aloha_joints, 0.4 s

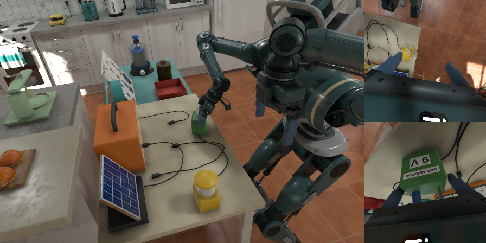R joints 102 53 -120 142 -130 84 -63, 371 -221 74, 47 -18 -86, 38 93 1, 110. L joints -7 129 37 105 -44 102 -144, 334 304 386, 0 0 -100, 0 100 0, 110. Torso joints 324. Base. Camera 630 717 748, -15 -80 -58, -97 24 -8
[-0.116, 2.250, 0.653, 1.835, -0.774, 1.774, -2.518, 1.00, 1.787, 0.927, -2.100, 2.479, -2.274, 1.461, -1.094, 1.00, 0.324, 0.000, 0.000, 0.000]

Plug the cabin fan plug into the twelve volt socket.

[-0.117, 2.250, 0.653, 1.835, -0.774, 1.774, -2.518, 1.00, 1.869, 0.970, -2.048, 2.441, -2.148, 1.445, -1.219, 1.00, 0.324, 0.000, 0.000, 0.000]
